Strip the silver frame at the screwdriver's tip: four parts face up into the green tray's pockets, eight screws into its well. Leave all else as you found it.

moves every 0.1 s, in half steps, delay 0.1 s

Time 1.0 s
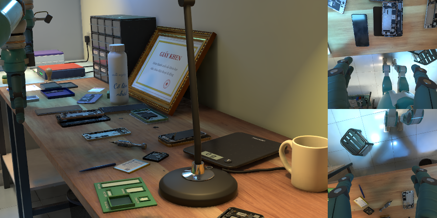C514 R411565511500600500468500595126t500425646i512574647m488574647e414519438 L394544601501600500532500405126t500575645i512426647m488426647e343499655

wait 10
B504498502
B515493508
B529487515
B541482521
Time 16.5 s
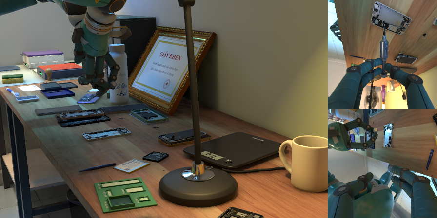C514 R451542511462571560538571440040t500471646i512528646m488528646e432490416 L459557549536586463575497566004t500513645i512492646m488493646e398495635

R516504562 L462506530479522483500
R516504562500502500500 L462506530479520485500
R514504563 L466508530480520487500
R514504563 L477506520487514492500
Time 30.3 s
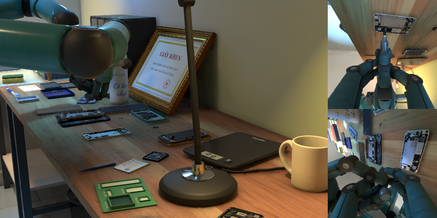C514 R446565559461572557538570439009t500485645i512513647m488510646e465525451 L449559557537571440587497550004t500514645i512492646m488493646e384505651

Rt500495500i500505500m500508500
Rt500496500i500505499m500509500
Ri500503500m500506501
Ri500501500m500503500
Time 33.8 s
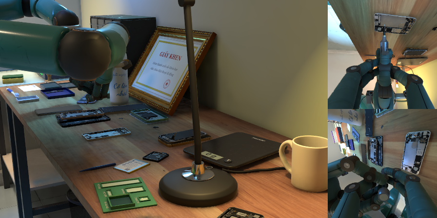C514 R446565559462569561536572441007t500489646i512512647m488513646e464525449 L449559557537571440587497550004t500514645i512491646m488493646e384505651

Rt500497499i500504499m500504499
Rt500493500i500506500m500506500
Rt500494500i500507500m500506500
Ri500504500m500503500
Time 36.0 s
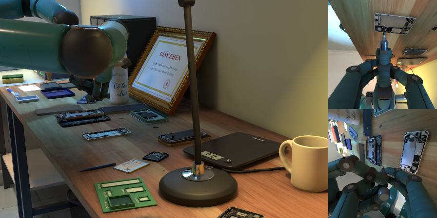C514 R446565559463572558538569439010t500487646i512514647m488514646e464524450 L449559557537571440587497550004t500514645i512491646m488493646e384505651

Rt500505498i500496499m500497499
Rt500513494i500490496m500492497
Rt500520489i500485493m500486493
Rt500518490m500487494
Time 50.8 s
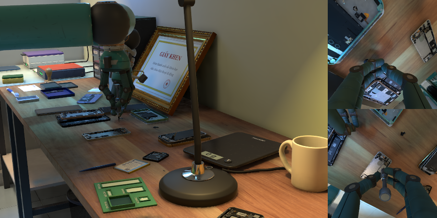C514 R463574563500600500590500457005t500490645i512512646m488512646e470514488 L460588599481595477466472410000t500506645i512496646m488497646e400527635

R500500502500532500500
R500500500500532500500
R500500500500532500500
R500500502500534500500
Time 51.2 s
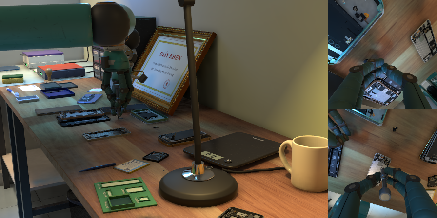C514 R464574563500600500575500434005t500490645i512512646m488512646e470515489 L460588599481595477466472410000t500506645i512496646m488497646e400527635

R500502502500532500500
R500506502500528500500
R500512502500524500500
R500520500500514500500e500504500
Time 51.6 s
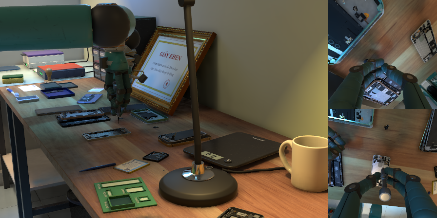C514 R464575563500600500559500419005t500490645i512512646m488512646e470516489 L460588599481595477466472410000t500506645i512496646m488497646e400527635

R500526500e500506500
R502518500
hold
R500500500
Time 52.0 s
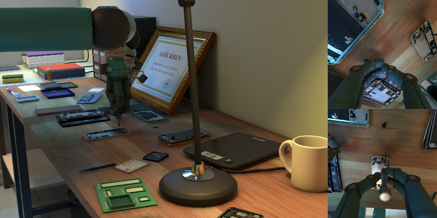C514 R464579563500600500558500418005t500490645i512512646m488512646e470517489 L460588599481595477466472410000t500506645i512496646m488497646e400527635

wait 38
R502506500
R502510500
R502512498
R500510498
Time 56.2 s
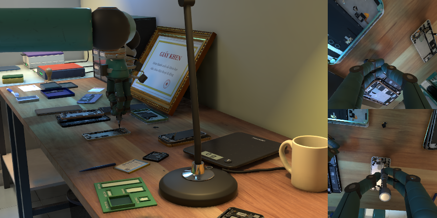C514 R464580563500600500558500418005t500490645i512512646m488512646e470518489 L460588599481595477466472410000t500506645i512496646m488497646e400527635

R500506500
R500504500
R500504500
R500504500
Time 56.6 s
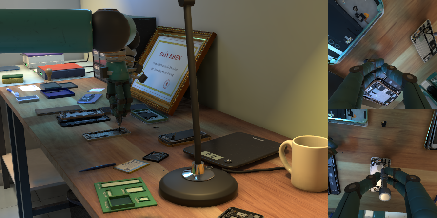C514 R464582563500600500558500418005t500490645i512512646m488512646e470518489 L460588599481595477466472410000t500506645i512496646m488497646e400527635

hold
hold
Rt500514494i500487495
Rt500516493i500485494m500485494
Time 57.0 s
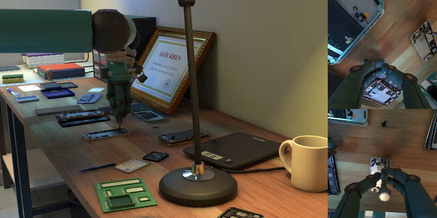C514 R464582563500600500558500418005t500490645i512512646m488512646e470519489 L460588599481595477466472410000t500506645i512496646m488497646e400527635

Rt500518491i500484493m500484493
Rt500519490m500483492
hold
hold
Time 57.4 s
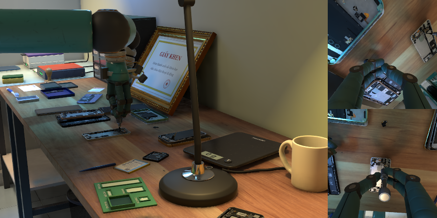C514 R464582563500600500558500418005t500490645i512512646m488512646e470519489 L460588599481595477467472410000t500506645i512496646m488497646e400527635

Rt500513494i500488495m500488495
Rt500515493i500487494m500486494
Rt500517492i500485493m500485493
R500502500500488500500t500519491i500484493m500483493
R500502498500460500500t500514494i500488495m500487495
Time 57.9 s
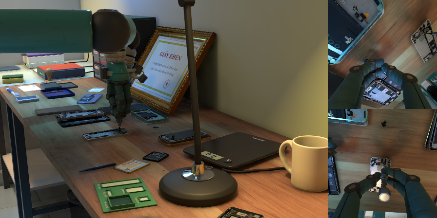C514 R464582563500600500560500420005t500490645i512511646m488512646e470519489 L460588599481595477466472410000t500506645i512496646m488497646e400527635

R498502498500430500500t500515493i500487494m500486494
R498502498500410500500t500517492i500486494m500485493
R499502496500400500500t500519490i500484493m500483492e501494496
R499504496500396500500 Le502492500
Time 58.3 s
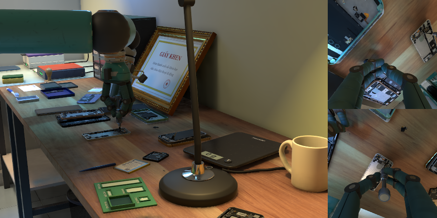C514 R464582563500600500592500460005t500489645i512511646m488511646e470519489 L460588599481595477466472410000t500506645i512496646m488497646e400527635

R499504496500396500500
R501502496500396500500
R501502496500396500500
R502502498500396500500
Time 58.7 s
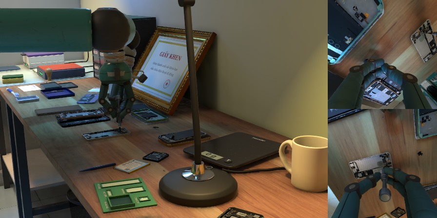C514 R464582562500600500590500543005t500490645i512511646m488511646e470518488 L460588599481595477467472410000t500506645i512496646m488497646e401526635

R504502497500416500500e501494496
R504502497500456500500
hold
hold
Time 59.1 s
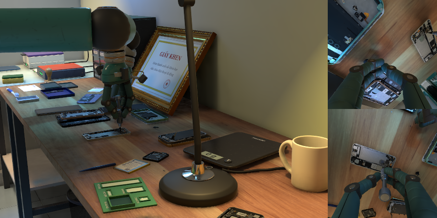C514 R464582561500600500567500574005t500490645i512511646m488511646e470517487 L460588599481595477467472410000t500506645i512496646m488497646e401526635

Rt500514494i500488495m500487495
Rt500513494i500489495m500488495
hold
hold
hold
